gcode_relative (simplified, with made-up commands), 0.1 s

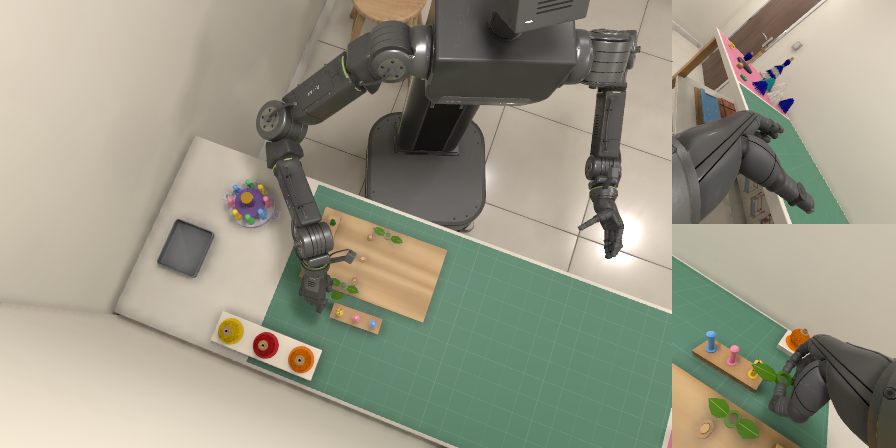R 546 -332 88, 6 24 -97, 96 -28 -1, 7, tips 14 25 90, 15 52 91, 5 37 58, -8 35 52, -18 34 47. L 382 333 77, 77 -64 10, -64 -76 8, 81, tips 13 10 103, 18 -89 104, 3 -89 105, -11 -90 102, -24 -88 86. Base. Camera 647 -285 1384, -21 -2 -98, -4 100 -2

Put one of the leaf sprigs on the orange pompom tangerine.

T1 G91 G1 X12.1 Y-5.3 Z0.3 A0.1 B0.0 C-4.0 S5.3
T1 M100 (little) -0.3 -1.0 0.0
